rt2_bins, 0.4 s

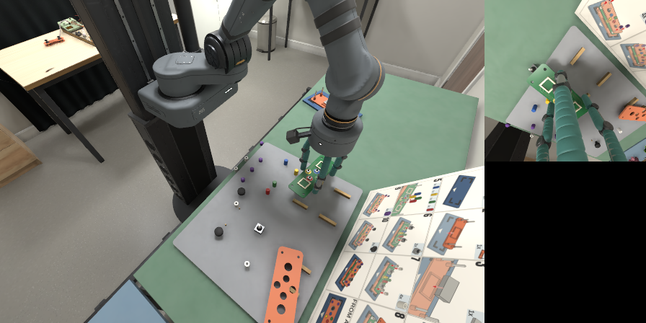R 538 23 64, 0 0 -100, 99 -16 0, 77. Base. Camera 605 -362 572, -41 47 -78, 79 61 -5

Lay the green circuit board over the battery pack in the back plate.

0 108 191 135 128 128 36 123 128 128 128
